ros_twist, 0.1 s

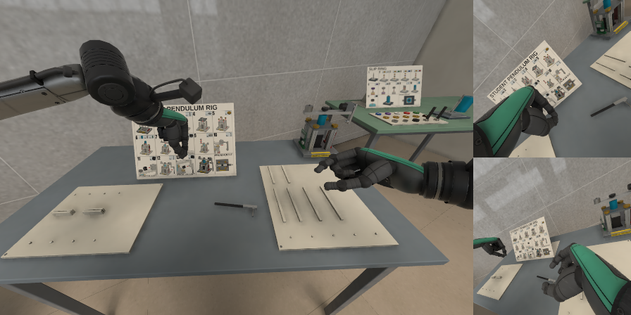R 465 -143 986, -8 90 -43, 99 10 3, 18, tips 15 23 125, 16 70 125, 6 43 74, -10 40 66, -21 39 60. L 524 187 992, 1 0 -100, -100 -1 -1, 0, tips 14 -42 123, 17 -50 124, 7 -45 62, -10 -43 55, -22 -42 51. Base. Head 6 21. Camera 203 10 1209, 81 10 -57, 10 -99 -3

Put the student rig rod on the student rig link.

right_twist: {linear: {x: 0.057, y: 0.101, z: -0.079}, angular: {x: -0.63, y: 0.02, z: -0.13}}
right_gripper: {position: 0.019}
right_thumb: {thumb_x: 0.000, thumb_y: 0.000, thumb_z: 0.000}
right_index: {index_x: 0.000, index_y: 0.000, index_z: 0.000}
right_middle: {middle_x: 0.000, middle_y: 0.000, middle_z: 0.000}
right_ring: {ring_x: 0.000, ring_y: 0.000, ring_z: 0.000}
right_little: {little_x: 0.000, little_y: 0.000, little_z: 0.000}
left_twist: {linear: {x: 0.000, y: 0.000, z: 0.000}, angular: {x: 0.00, y: 0.00, z: 0.00}}
left_gripper: {position: 0.000}
left_thumb: {thumb_x: 0.000, thumb_y: 0.000, thumb_z: 0.000}
left_index: {index_x: 0.000, index_y: 0.000, index_z: 0.000}
left_middle: {middle_x: 0.000, middle_y: 0.000, middle_z: 0.000}
left_ring: {ring_x: 0.000, ring_y: 0.000, ring_z: 0.000}
left_little: {little_x: 0.000, little_y: 0.000, little_z: 0.000}
cmd_vel: {linear: {x: 0.000, y: 0.000}, angular: {z: 0.00}}
head: {pan: 0.00, tilt: 0.00}
